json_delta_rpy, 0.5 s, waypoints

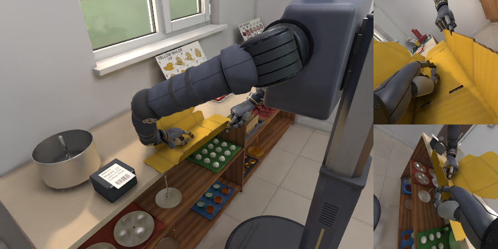R 340 -170 795, 11 16 -98, 51 84 19, 0, tips 33 79 95, 29 110 122, 6 40 64, -10 38 59, -22 37 55. L 501 51 765, -2 -37 -93, 2 93 -37, 0, tips 33 -78 94, 29 -111 121, 5 -40 64, -10 -37 59, -22 -37 54. Base. Camera -120 715 1433, 56 -64 -52, -78 -62 -8

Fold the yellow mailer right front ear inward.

{"right": {"position": {"x": 42.9, "y": -40.6, "z": -2.3}, "rotation": {"roll": -0.7, "pitch": 0.8, "yaw": 5.8}, "thumb": {"thumb_x": -0.8, "thumb_y": 0.1, "thumb_z": 0.2}, "middle": {"middle_x": 0.0, "middle_y": 0.0, "middle_z": -0.1}, "ring": {"ring_x": -0.1, "ring_y": -0.1, "ring_z": 0.2}, "little": {"little_x": 0.2, "little_y": 0.3, "little_z": 0.2}}, "left": {"position": {"x": -2.6, "y": 4.3, "z": -13.0}, "rotation": {"roll": 2.0, "pitch": -0.6, "yaw": -0.3}, "thumb": {"thumb_x": 0.0, "thumb_y": 3.0, "thumb_z": 4.0}, "index": {"index_x": -0.9, "index_y": 23.0, "index_z": 5.5}, "middle": {"middle_x": 0.8, "middle_y": 0.8, "middle_z": 0.5}, "ring": {"ring_x": -0.2, "ring_y": 0.1, "ring_z": 0.2}, "little": {"little_x": 0.8, "little_y": -0.6, "little_z": -0.3}}}
